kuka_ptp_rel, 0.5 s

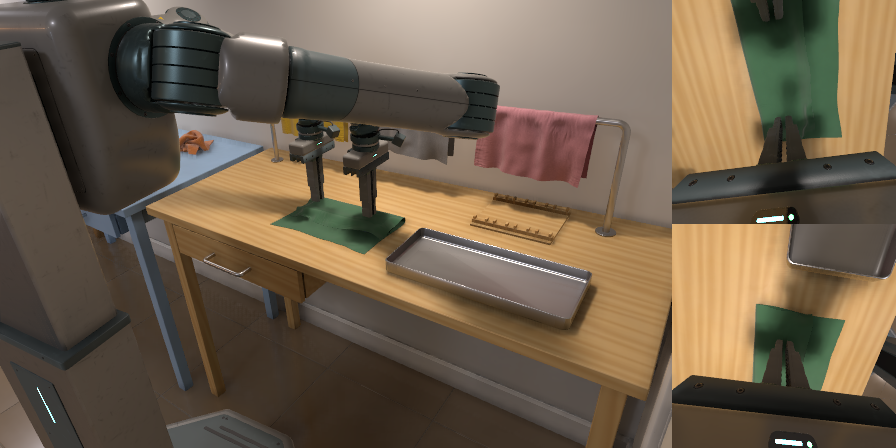R joints 70 46 -91 107 71 -79 -20, 554 -250 848, 0 0 -100, -99 13 0, 7. L joints 90 -1 -121 81 -85 59 -17, 584 -81 848, 0 0 -100, -99 13 0, 7. Torso joints 779. Base. Camera -428 -751 1419, 75 46 -48, 48 -87 -8

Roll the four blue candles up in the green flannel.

R: PTP_REL {A1 0.40, A2 0.09, A3 -0.03, A4 0.23, A5 0.32, A6 -0.20, A7 0.08}
R: GRIP(8.5)
L: PTP_REL {A1 0.39, A2 -0.02, A3 0.10, A4 0.22, A5 0.30, A6 0.15, A7 0.06}
L: GRIP(8.6)
SET_torso({t1 -2.6})
